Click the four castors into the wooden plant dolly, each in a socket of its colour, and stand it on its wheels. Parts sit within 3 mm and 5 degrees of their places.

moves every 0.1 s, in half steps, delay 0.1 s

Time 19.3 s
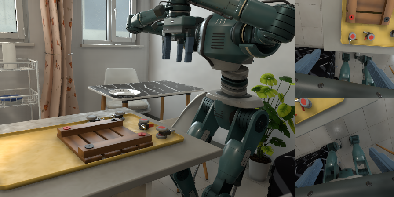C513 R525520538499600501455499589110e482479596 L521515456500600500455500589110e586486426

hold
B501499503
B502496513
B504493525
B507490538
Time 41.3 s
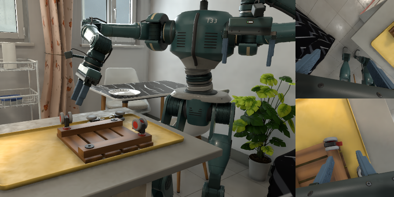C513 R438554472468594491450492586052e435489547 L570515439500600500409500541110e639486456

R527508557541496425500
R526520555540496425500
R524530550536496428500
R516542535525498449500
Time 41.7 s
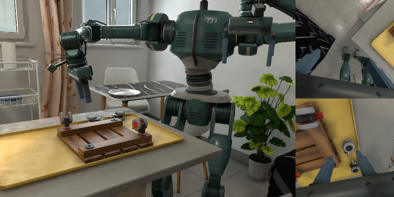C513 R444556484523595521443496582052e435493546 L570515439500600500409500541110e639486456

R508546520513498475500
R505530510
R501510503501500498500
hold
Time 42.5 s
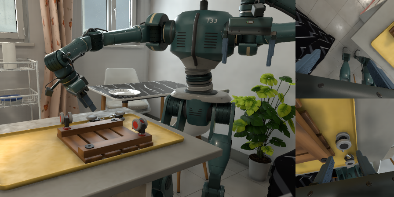C513 R447565489545583532441501580052e438502542 L570515439500600500409500541110e639486456

R509548505
R505542504499498502500
R501530503
R502516501
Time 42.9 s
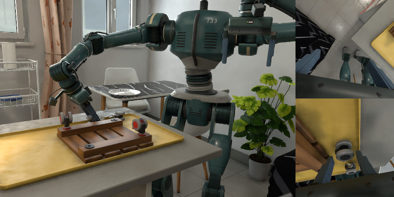C513 R448574490543584533440499580052e439505542 L570515439500600500409500541110e639486456

hold
hold
R500500500500500500476
hold
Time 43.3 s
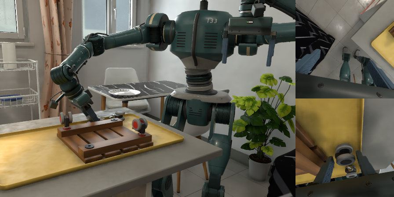C513 R449576491543584533439500579052e439506542 L570515439500600500409500541110e639486456

hold
hold
hold
hold
R501472492
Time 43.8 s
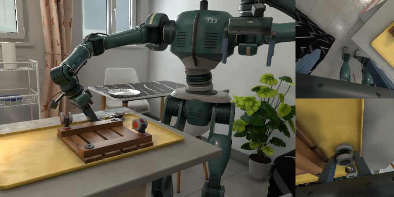C513 R448576491543584533439500579040e439506542 L570515439500600500409500541110e639486456

R502444482496500499500
R507430454477494501500
R511432428454486504500
R510444411434478510500
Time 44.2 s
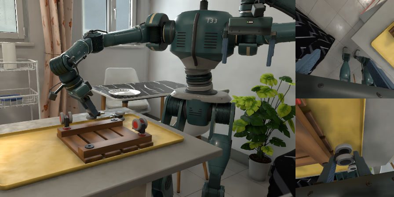C513 R449567486542587527438505578040e438502542 L570515439500600500409500541110e639486456

R510458406422472514500e481480538
R509470404419470522500e484488537
R507476401419470528500
R508482399422472538500
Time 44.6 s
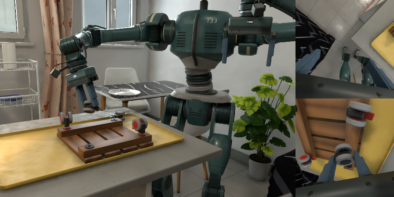C513 R452557466530594484422534553040e435498548 L570515439500600500409500541110e639486456

R508486399424474545500
R507490401429476550500
R508494406434480552500
R514502401444484549500e521530461
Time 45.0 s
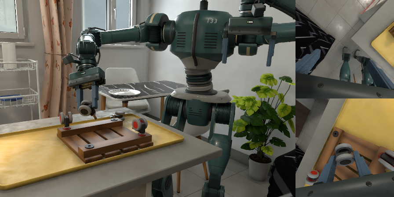C513 R453554444510579439405525517040e434501550 L570515439500600500409500541110e639486456

R517514398455490542500e536544440
R515530416472496527500
R511542447
R504530474
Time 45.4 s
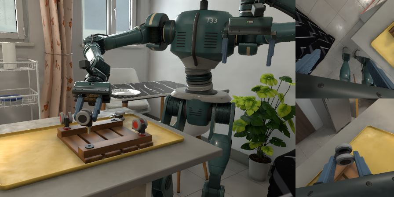C513 R456556423496555417400499504040e441509540 L570515439500600500409500541110e639486456

R501514492
hold
R499502502
hold
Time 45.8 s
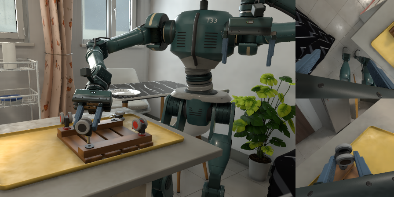C513 R457560420495554416400498505040e444511536 L570515439500600500409500541110e639486456

R502504501
R503508499497500501500
R503510499
R503510499
R502512501
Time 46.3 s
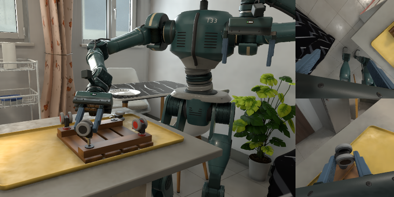C513 R457561420495553416400497505040e444513537 L570515439500600500409500541110e639486456

R500512500
R500512500
R500510500
R500510500
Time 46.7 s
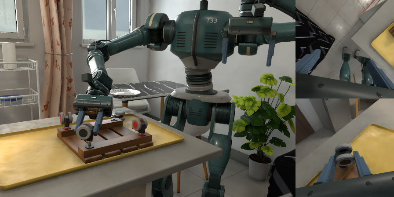C513 R457564419495553416400498505040e445515536 L570515439500600500409500541110e639486456

R500512500
R500512500
R500512500
R499510502
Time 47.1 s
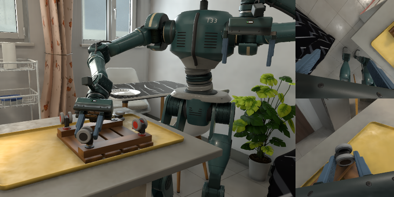C513 R457566419495553416400498505040e446516536 L570515439500600500409500541110e639486456

R499516502
R499520502
R499526502
R499530502
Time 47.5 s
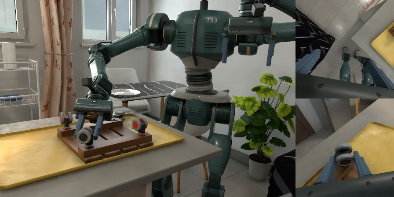C513 R457566419495552415400498505040e446517536 L570515439500600500409500541110e639486456

R499534502
R499538502506500500500
R499542502
R499504497502500501500
